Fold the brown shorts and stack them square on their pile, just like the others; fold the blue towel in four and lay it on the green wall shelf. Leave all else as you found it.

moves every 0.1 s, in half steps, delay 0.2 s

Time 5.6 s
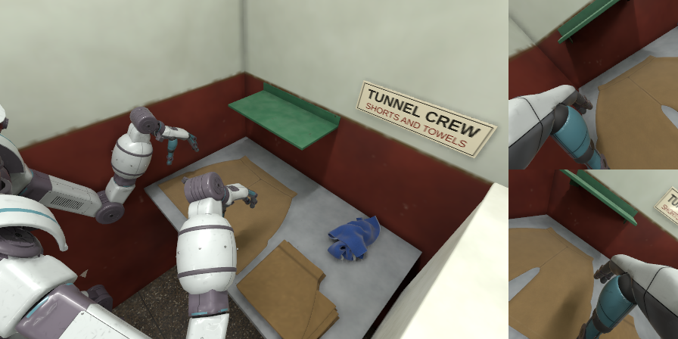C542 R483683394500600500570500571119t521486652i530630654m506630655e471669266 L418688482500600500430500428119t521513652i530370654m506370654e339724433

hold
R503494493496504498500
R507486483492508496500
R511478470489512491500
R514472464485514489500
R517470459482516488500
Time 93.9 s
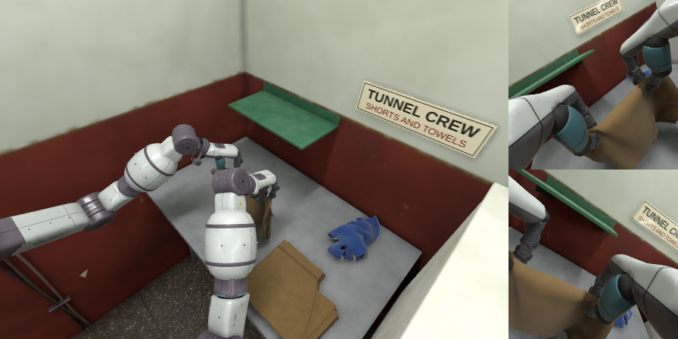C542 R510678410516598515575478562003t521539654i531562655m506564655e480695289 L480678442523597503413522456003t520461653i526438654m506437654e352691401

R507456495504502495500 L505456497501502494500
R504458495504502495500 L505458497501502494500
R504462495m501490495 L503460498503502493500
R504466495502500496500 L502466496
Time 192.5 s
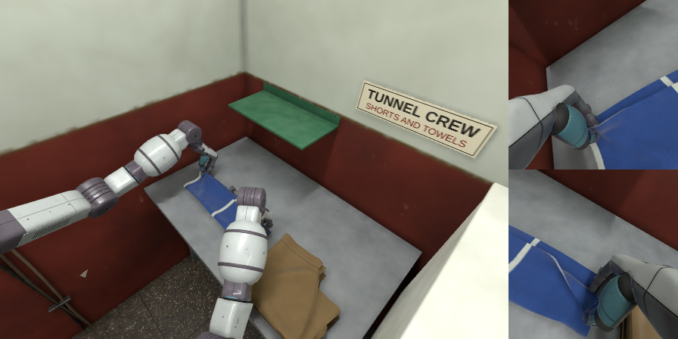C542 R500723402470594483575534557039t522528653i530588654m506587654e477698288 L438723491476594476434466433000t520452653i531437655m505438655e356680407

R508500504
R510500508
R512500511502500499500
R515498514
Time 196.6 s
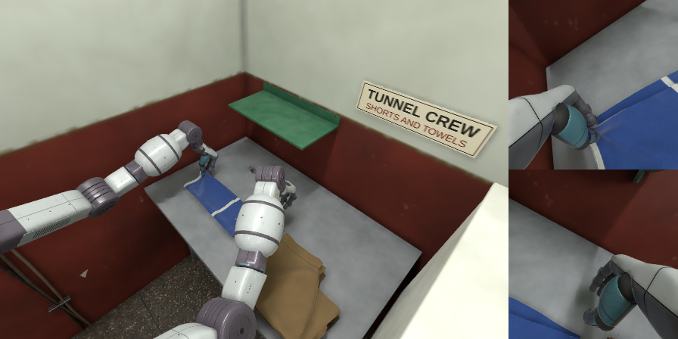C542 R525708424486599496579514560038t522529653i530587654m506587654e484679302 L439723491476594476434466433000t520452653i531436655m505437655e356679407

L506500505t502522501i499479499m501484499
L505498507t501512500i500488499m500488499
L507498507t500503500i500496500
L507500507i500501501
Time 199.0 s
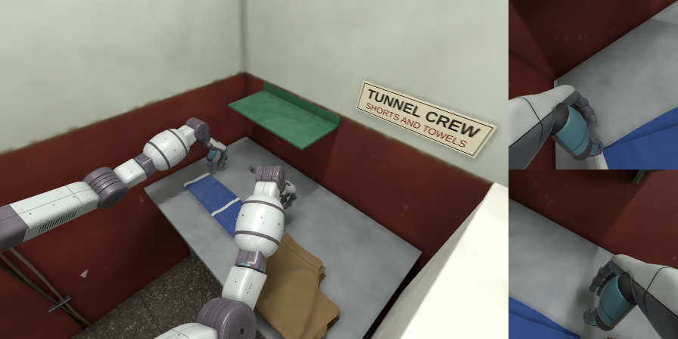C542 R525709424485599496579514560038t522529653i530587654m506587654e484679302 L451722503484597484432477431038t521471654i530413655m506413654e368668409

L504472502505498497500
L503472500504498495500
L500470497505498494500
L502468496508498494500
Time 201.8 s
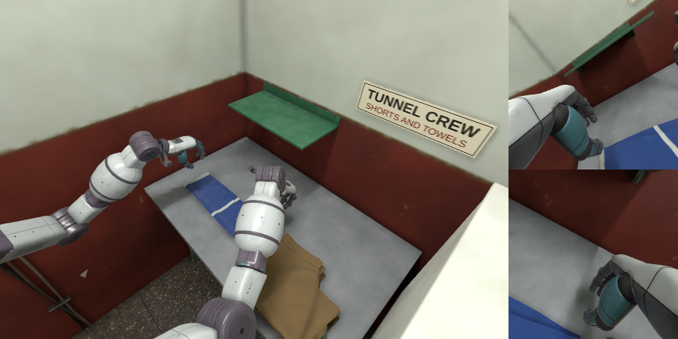C542 R525709424485599496579514560038t522529653i530587654m506587654e484679302 L436680461521594528441535427038t521471654i530413655m506413654e324705394

L474494442507498493500
L475496444508498494500
L475496447508498494500
L478496447507500495500
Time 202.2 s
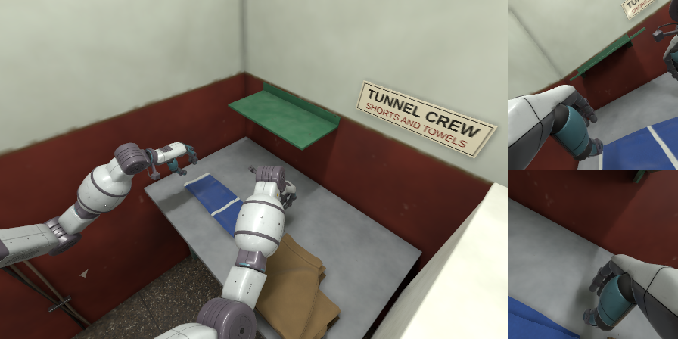C542 R525709424485599496579514560038t522529653i530587654m506587654e484679302 L431677449526590534444543429038t521471654i530413655m506413654e317711388

L477496450507500495500
L479498453505498494500e470516475
L481500455505498494500
L483500458507498495500
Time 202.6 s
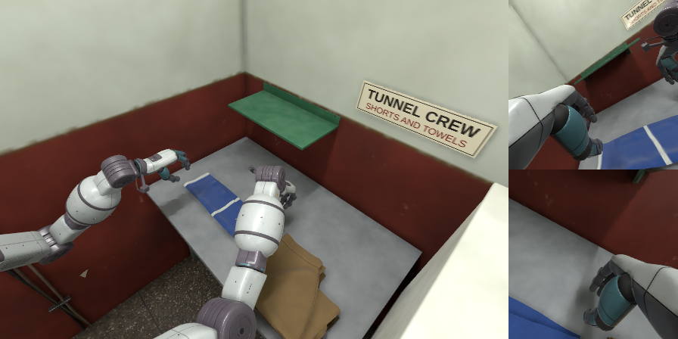C542 R525708424485599496579514560038t522529653i530587654m506587654e484679302 L426676439529587539447549431038t521471654i530413655m506413654e310716381

L484500463505500497500
L487502468503500498500
L492500481
hold
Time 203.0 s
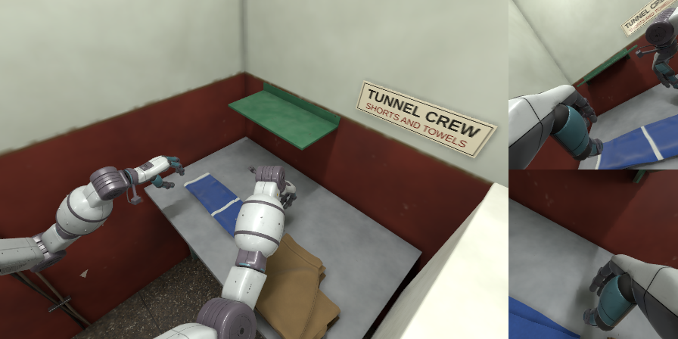C542 R525709424485599496579514560038t522529653i530587654m506587654e483679302 L422676431532584543449554433038t521471654i530413655m506413654e305719376

L500500500500500500500
hold
Rt500498500i500502500m500502500
R492496503500494500500t500495500i500506500m500505500
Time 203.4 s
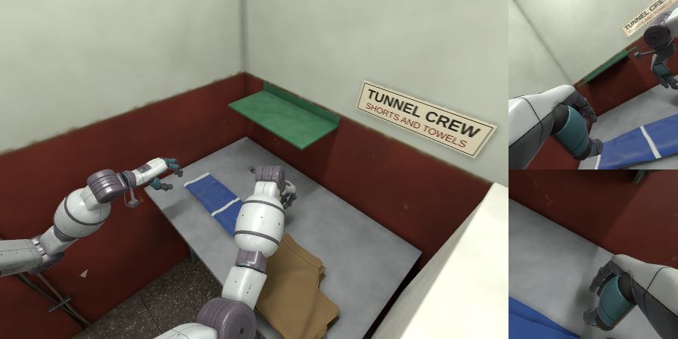C542 R525709424485599496579514560038t522529653i530587654m506587654e483679302 L422676429532584544450554433038t521471654i530413655m506413654e304720374

R485494506502488499500t500491500i500509500m500509500
R479490508502486499500t500489500i500511500m500510500
R479492508502484499500t500488500i500511500m500511500
R474490508502482499500t500488500i500511500m500511500
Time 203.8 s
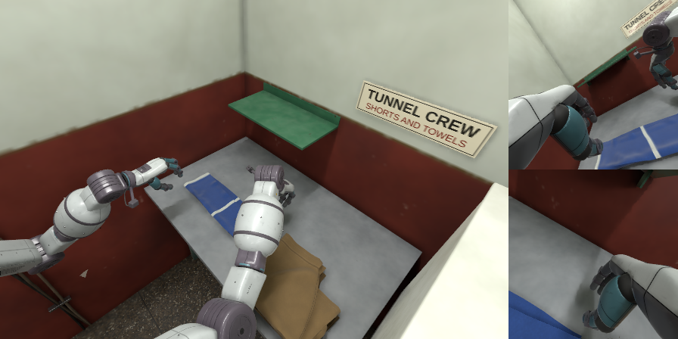C542 R524708425486599496576514564047t522524653i530592654m506592654e483679302 L422676429532584544450554433038t521471654i530413655m506413654e304720374

R471492511502480499500t500490500i500509500m500510500e503498498
R469492512502480499500m500506500
R466490511503478500500
R462492512503476500500
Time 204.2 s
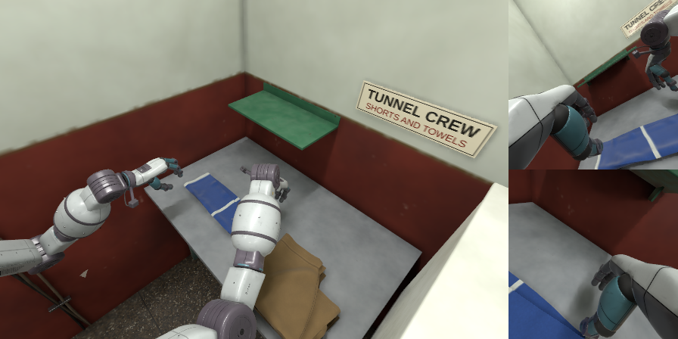C542 R518706427488599495568512573075t521510653i530606655m506606654e484679301 L422676429532584544450554433038t521471654i530413655m506413654e304720374

R460492513503476500500
R457494515503476500500
R454496515503474500500
R453498516502472499500
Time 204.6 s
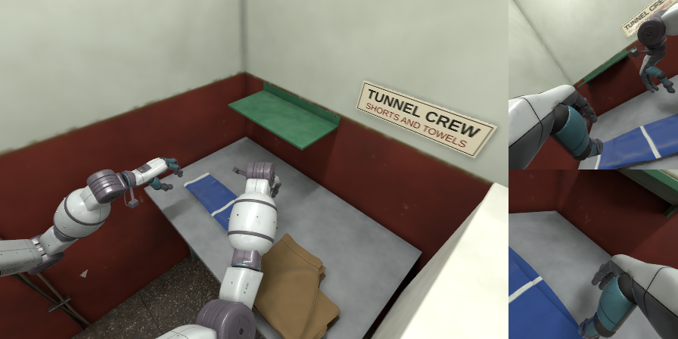C542 R510704430490599495553510584080t521508653i530608655m506608654e483680301 L422676429532584544450554433038t521471654i530413655m506413654e304720374

R454498515502472499500
R453498516503472500500
R452502514503472500500
R452504514503472500500
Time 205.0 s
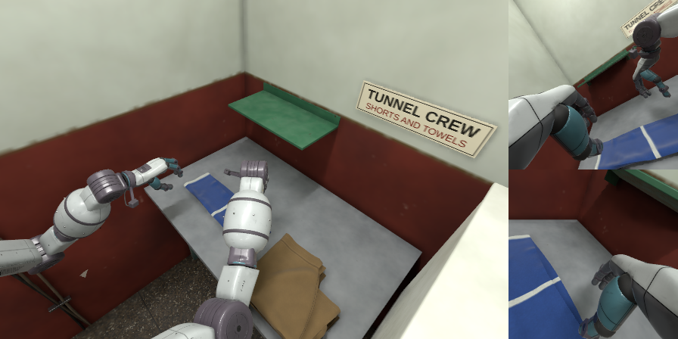C542 R500703433492599494535508593080t521508653i530608655m506608654e481680303 L421676429532584544450554433038t521471654i530413655m506413654e304720374

R450504516503472500500
R451506517503470500500
R453508516502470499500
R456510514502470499500
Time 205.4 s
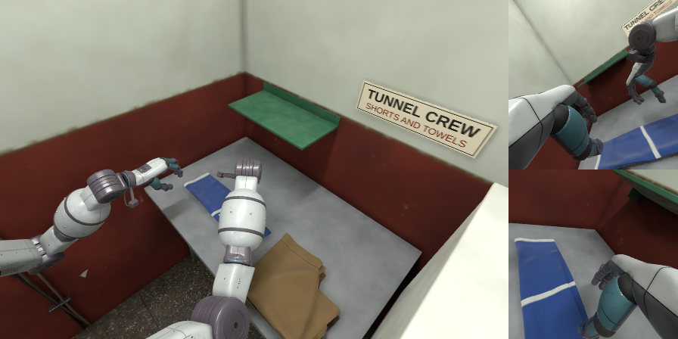C542 R491704436493600494518507598080t521508653i530608655m506608654e479681305 L422676429532584544450554433038t521471654i530413655m506413654e304720374

R456512514503472500500
R456514514503472500500
R458514513504472499500
R464516511504472499500
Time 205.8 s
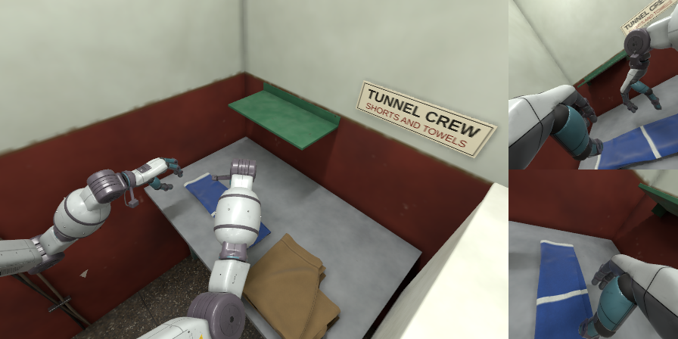C542 R480707439495600495494505600080t521508653i530608655m506608654e477681308 L422676429532584544450554433038t521471654i530413655m506413654e304720374

R467518509503472500500
R468518510503472500500
R470518509502474499500
R476522507502474499500
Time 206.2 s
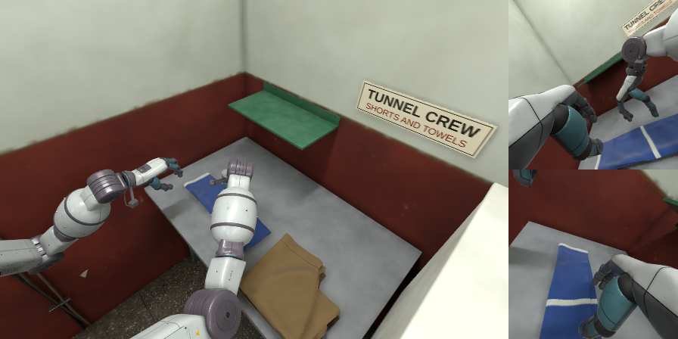C542 R473710441497600496476503597080t521508653i530608655m506608654e474682310 L421676429532584544450554433038t521471654i530413655m506413654e304720374

R479520505502476499500
R482522505503476500500
R483522504503478500500
R488522504502478499500
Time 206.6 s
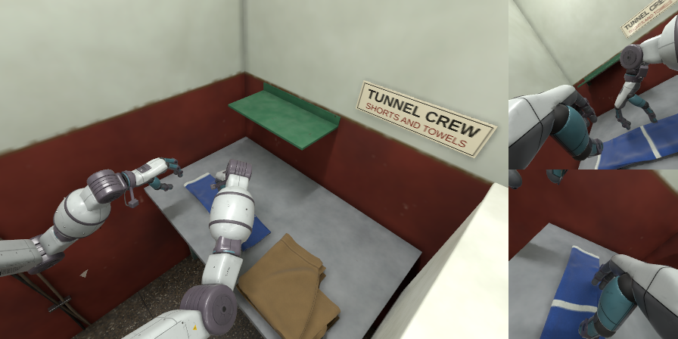C542 R468714443499600498456502590080t521508653i530608655m506608654e471682313 L422676429532584544450554433038t521471654i530413655m506413654e304720374

R491520501502480499500
R494518502502482499500
R496520501500484500500
R497518502500484500500
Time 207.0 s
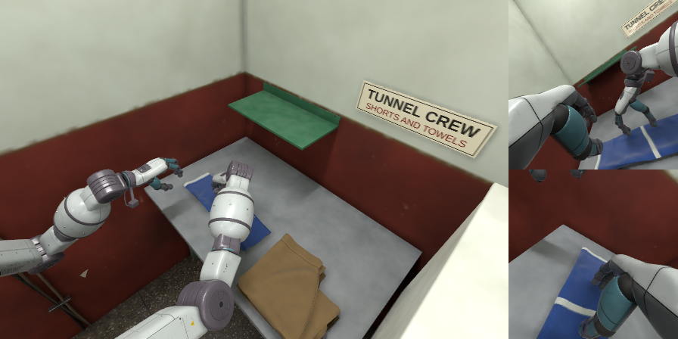C542 R465719444500600499442500582080t521508653i530608655m506608654e469681315 L421676429532584544450554433038t521471654i530413655m506413654e304720374

R498518501502486499500
R500520500
R499526498500498500500
R499528498
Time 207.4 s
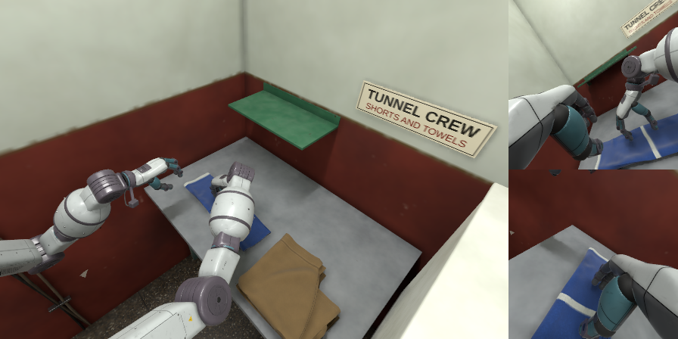C542 R465722444500600500434500575080t521508653i530608655m506608654e467680317 L421676429532584544450554433038t521471654i530413655m506413654e304720374

R500528500e499502498
R500522500
R500518500
R500518500
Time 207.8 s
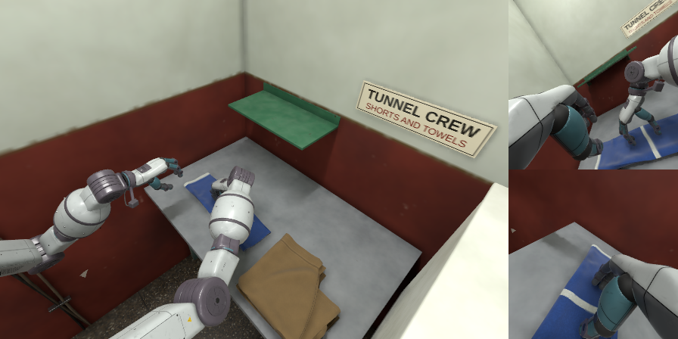C542 R465728444500600500434500575080t521508653i530608655m506608654e466681317 L422676429532584544450554433038t521471654i530413655m506413654e304720374

R500512500
R500508500
hold
hold
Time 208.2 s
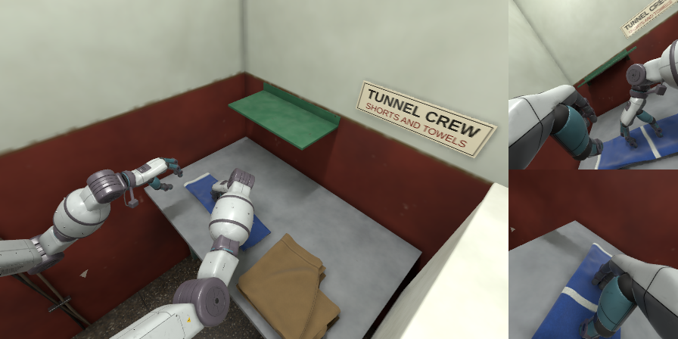C542 R465730444500600500434500575080t521507653i530608654m506608654e466681317 L421676429532584544450554433038t521471654i530413655m506413654e304720374

Rt500503500i500498500m500499500
Rt500506500i500495500m500495500
hold
Ri500494500
Rt500505500i500495500m500495500
Ri500495500 L501500502
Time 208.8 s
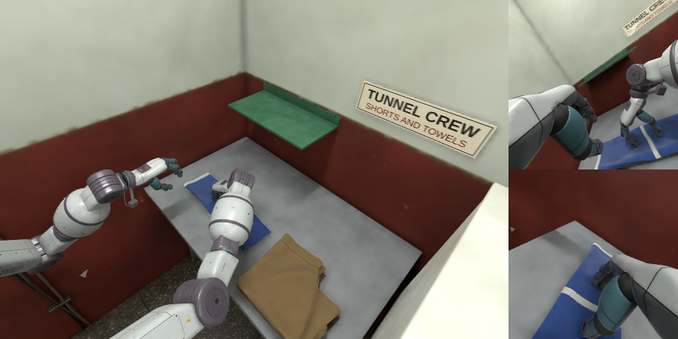C542 R464730444500600500434500575075t521510653i530605654m506605654e466682317 L421676429532584544450554433038t521471654i530413655m506413654e304720374

Rt500505500i500495500m500495500
Rt500505500i500495500m500495500
Ri500495500
Rt500505500i500495500m500496500
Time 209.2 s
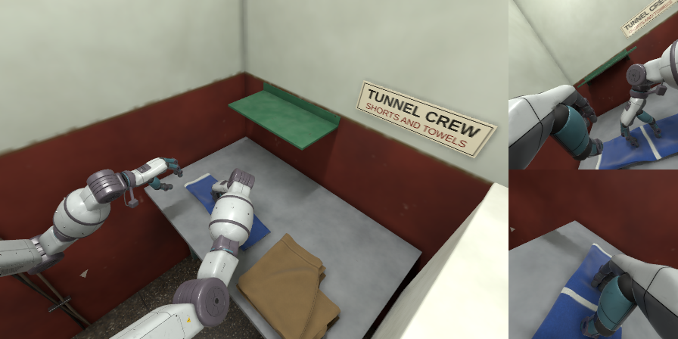C542 R464730444500600500434500575067t521513653i530601654m506601654e466682317 L421676429532584544450554433038t521471654i530413655m506413654e304720374

Ri500495500m500496500
Rt500505500i500495500m500496500
Rt500505500i500495500m500496500
Ri500495500m500496501
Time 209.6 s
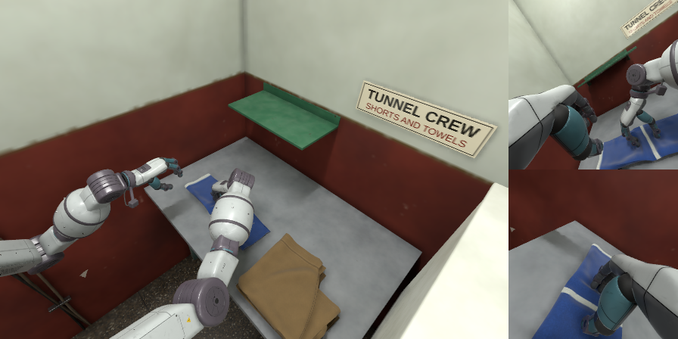C542 R464730444500600500434500575060t521516653i530597655m506597654e466682317 L421676429532584544450554433038t521471654i530413655m506413654e304720374

Rt500505500i500495500m500496501
Rt500505500i500495500m500496500
Rt500505500i500495500m500495500
Rt500505500i500495500m500495500
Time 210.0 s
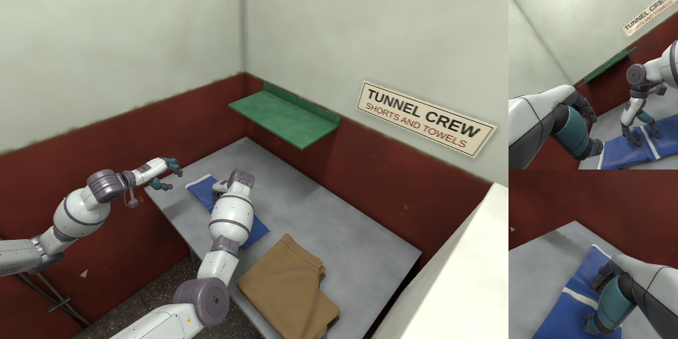C542 R464730444500600500434500575053t521519653i529592655m506593655e466682317 L421676429532584544450554433038t521471654i530413655m506413654e304720374

Rt500505500i500495500m500495500
Rt500505500i500494500m500495500
Rt500506500i500494500m500495500
Rt500506500i500494500m500495500
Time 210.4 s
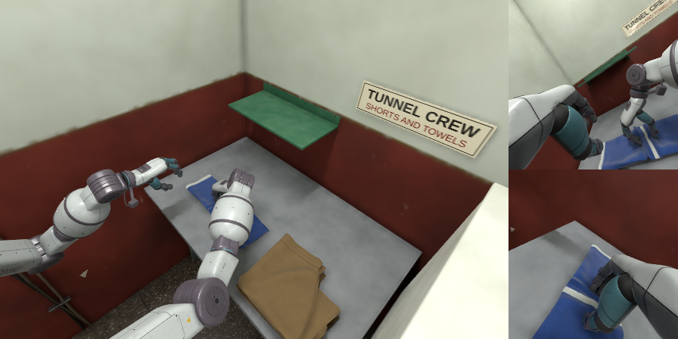C542 R464730444500600500434500575046t521522654i529589655m506589655e466682317 L421676429532584544450554433038t521471654i530413655m506413654e304720374

Rt500506500i500494500m500495500
Rt500507500i500493500m500495500
Rt501507500i500493500m500495500
Rt501508499i500492499m500495500
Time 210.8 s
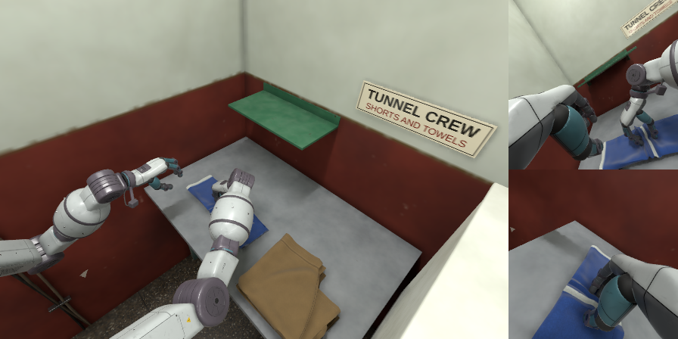C542 R464730444500600500434500575036t521526654i529583655m506583655e466682317 L421676429532584544450554433038t521471654i530413655m506413654e304720374

Rt501503499i500491499m500494500
Ri500492499m500494500
Ri500498500m500494500
Rt500502500i500500499m500494500
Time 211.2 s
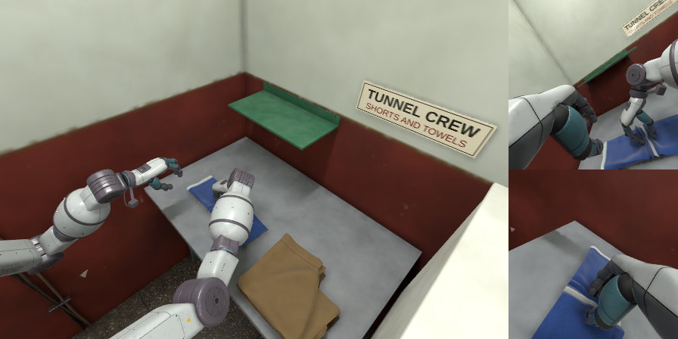C542 R464730444500600500434500575027t521529654i529576655m506578655e466681317 L421676429532584544450554433038t521471654i530413655m506413654e304720374

Rm500494499
Rt501507499i500494499m500498499
Rt501517497i500487497m500496498
Rt502526493i500481494m501493496
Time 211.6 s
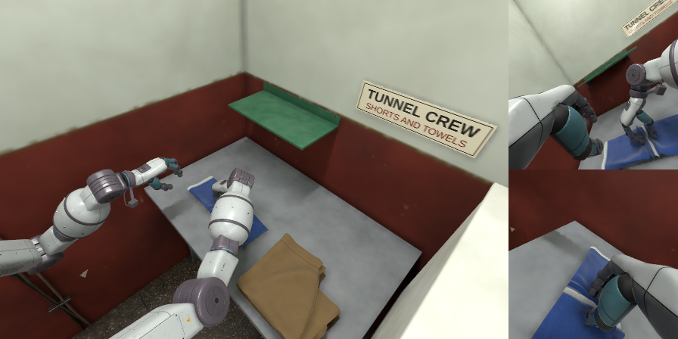C542 R464730444500600500434500575025t521529654i529576655m506573655e466681317 L421676429532584544450554433038t521471654i530413655m506413654e304720374

Rt503528492i500481493m501491496
hold
hold
Rm500493498
Rt502524493i499483494m500492498
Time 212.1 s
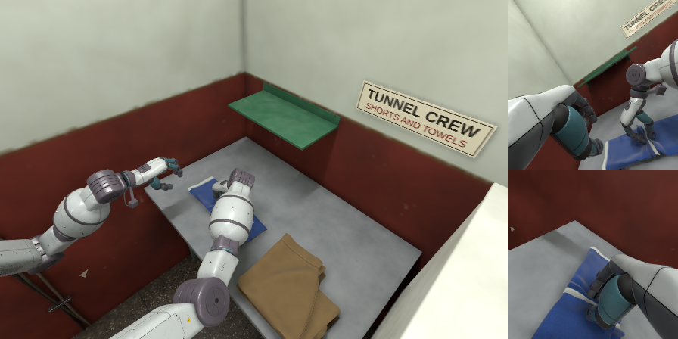C542 R464730444500600500434500575013t522536652i531569654m506570653e466681317 L421676429532584544450554433038t521471654i530413655m506413654e304720374

hold
Rt502525492i498482493m500492497
Rt502526492i498482493m500491497 L501502502
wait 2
Rt503527492i499481493
Rm501491497
Rm501491496
Rt503528491i499481492m501490496
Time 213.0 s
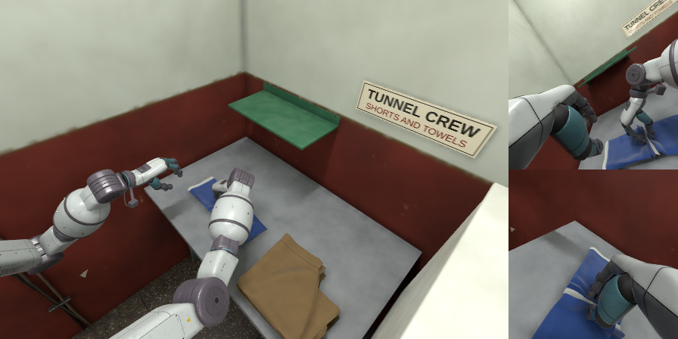C542 R464730444500600500434500575011t521536653i530568655m506568654e466681317 L421676429532584544450554433038t521471654i530413655m506413654e304720374

Rt503529491
hold
Ri498481492
Rm500490496
Ri498480492
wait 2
Rt504530491i501480492m500490496
hold
Ri501480492
Rt504531490i501479491m501489495
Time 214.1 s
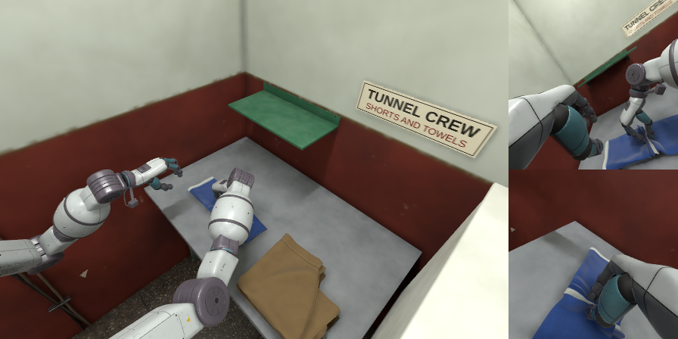C542 R464730444500600500434500575010t520536653i528566655m506567655e466681317 L421676429532584544450554433038t521471654i530413655m506413654e304720374

hold
hold
Ri491485494
hold
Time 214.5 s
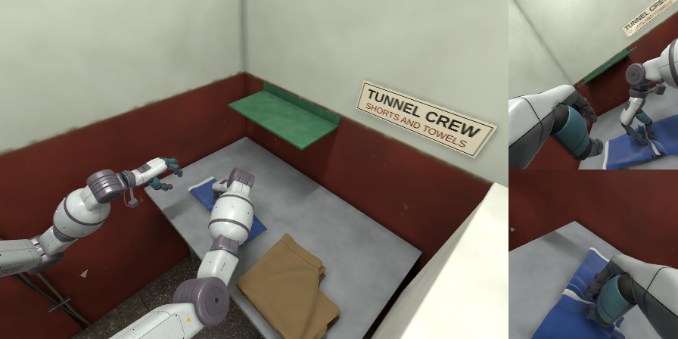C542 R464730444500600500434500575008t522535654i537562654m505565655e466681317 L421676429532584544450554433038t521471654i530413655m506413654e304720374

Ri493484493
Rt505531490i498481492m502489495
Rt506532490
Ri494484493
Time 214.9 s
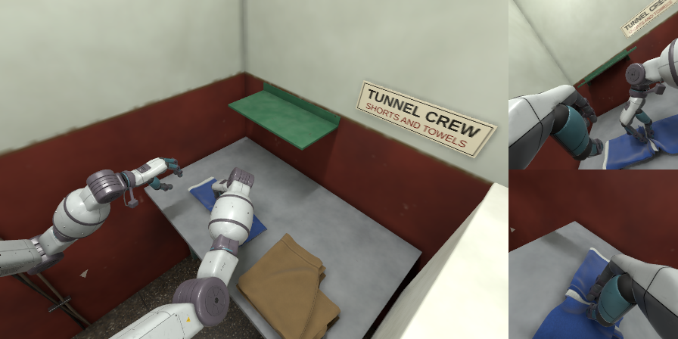C542 R464729444500600500434500575007t519537654i530563655m505565655e466681317 L421676429532584544450554433038t521471654i530413655m506413654e304720374

Rm501489495
hold
hold
R503508498
R502500496t504533489
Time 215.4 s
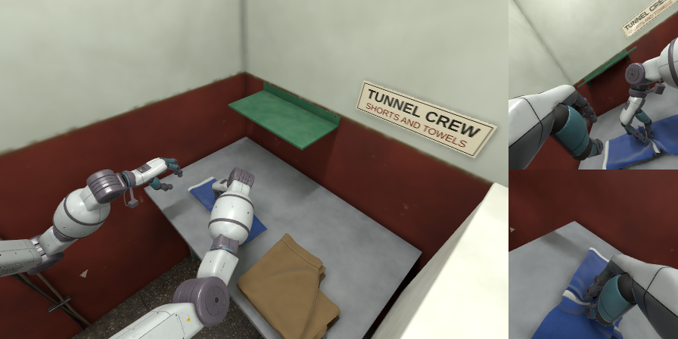C542 R464729444500600500434500575005t521536654i537559654m506565655e466681318 L421676429532584544450554433038t521471654i530413655m506413654e304720374

R502490499m501488494
R502480499m501488494
R502468499
R499468498t504517494i495492496
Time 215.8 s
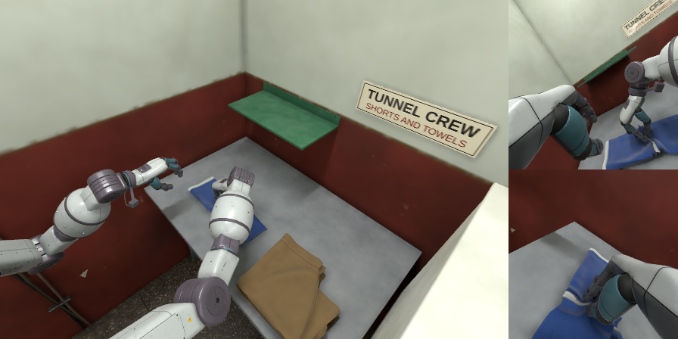C542 R465727444500600500434500575000t521547652i534554652m506563655e466681317 L422676429532584544450554433038t521471654i530413655m506413654e304720374

R500462500
R500462500m500494497
R501460502i495489495m500493497
R500462500i495490495m500496497
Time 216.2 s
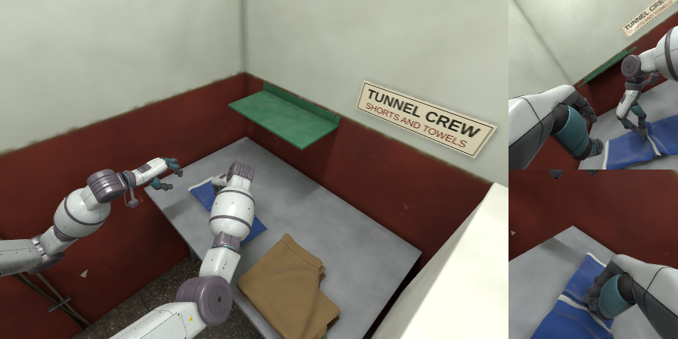C542 R465720444500600500434500575000t520554650i534556653m506559653e468679317 L422676429532584544450554433038t521471654i530413655m506413654e304720374

R502462499t504516494i495492495
R500462500m501497497
R500462500t505509497i497494496m501497498
R500466500t503501499i499498498m500500499
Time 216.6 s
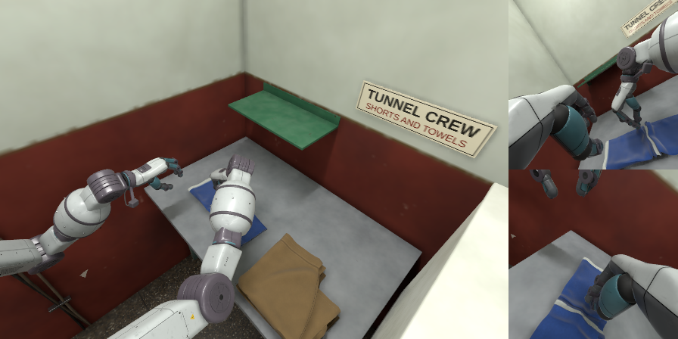C542 R465712444500600500434500575000t518555650i531559653m505561653e469677318 L422676429532584544450554433038t521471654i530413655m506413654e304720374

R501468502t502493501i500502500m499502500
R501470502t502491502i501503501m499503501
R500474500t502491502
R499482498
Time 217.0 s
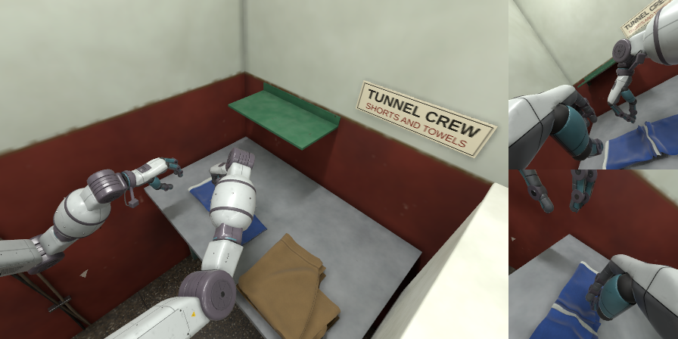C542 R465704444500600500434500575000t518554649i531561653m505563653e470674319 L422676429532584544450554433038t521471654i530413655m506413654e304720374

R500488500t501501499i500498499m500499499
Rt502513496i499491497m501495498
Rt503522492i499485494m501492496
Rt500493502i500503501m500502501
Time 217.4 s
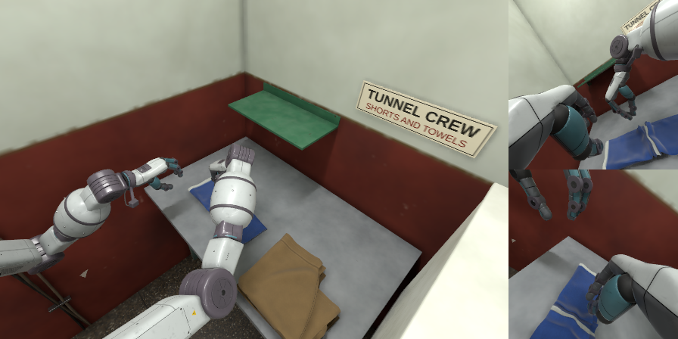C542 R465701444500600500434500575000t520548651i531563654m505565654e471672319 L422676429532584544450554433038t521471654i530413655m506413654e304720374

R502502499t500492503i500511502m499509502
R511504488t500488502i499514502m500509501
R520506476t500490501i499515501m501513501
R529508468t500490500i499513500m501513500
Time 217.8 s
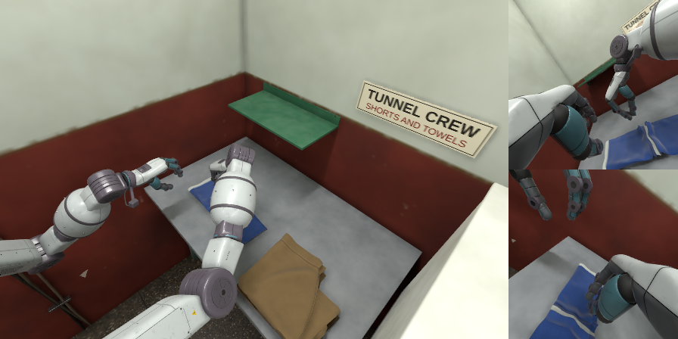C542 R465701444500600500434500575001t520545652i532567655m505567654e471672319 L422676429532584544450554433038t521471654i530413655m506413654e304720374

R531510464t501489500i498512499m500514500e527514466
R536514460t501489501i499511500m500512500
R535516459t501489501i499510500m500511500
R535518459t501489501i499510500m500511500
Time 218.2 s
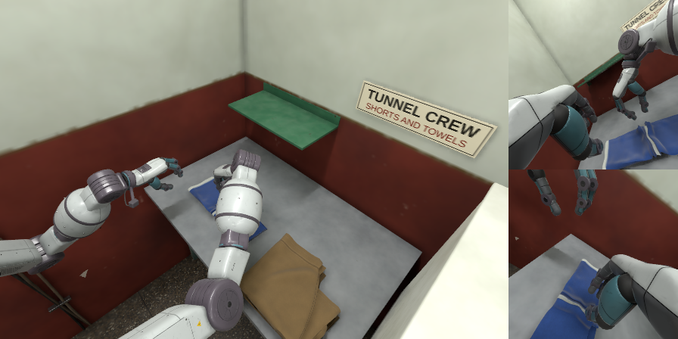C542 R471703437500600500434500575029t520533652i531583655m505583654e475675314 L422676429532584544450554433038t521471654i530413655m506413654e304720374

R533522460t501489500i499510499m500511500
R532524463t500489500i500511500m500511500
R531526464t500489500i500511500m500511500
R527528466498502501500t500491500i500509500m500509500
